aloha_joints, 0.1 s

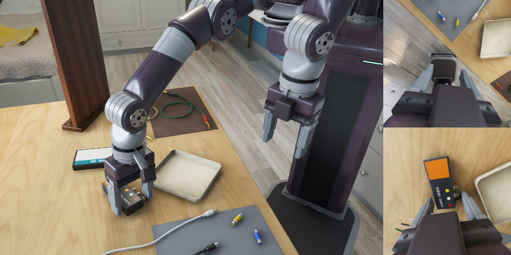R joints 8 89 3 33 0 50 94, 635 -270 20, 9 -2 -100, -98 19 -9, 70. L joints -30 34 24 92 2 28 21, 417 -22 152, 1 -3 -100, -14 -99 3, 66. Torso joints 723. Camera 949 126 538, -67 -49 -56, -58 81 -1
[-0.526, 0.589, 0.424, 1.606, 0.035, 0.494, 0.359, 0.70, 0.137, 1.554, 0.047, 0.573, -0.007, 0.876, 1.634, 0.75, 0.723]

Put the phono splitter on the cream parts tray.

[-0.526, 0.590, 0.424, 1.605, 0.034, 0.494, 0.359, 0.70, 0.139, 1.561, 0.042, 0.567, -0.006, 0.882, 1.632, 0.32, 0.723]
